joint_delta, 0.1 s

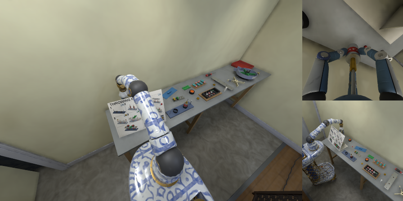R joints 4 62 10 57 -10 61 -83, 676 15 94, 1 0 -100, 2 100 0, 30, tips 0 -22 146, 21 12 146, -20 12 146. Torso joints 580. Base. Camera 10 113 803, 59 -32 -74, -48 -88 0

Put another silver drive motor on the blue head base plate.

R501459505484504559497485t500512495i485491493m515491492 B500500500
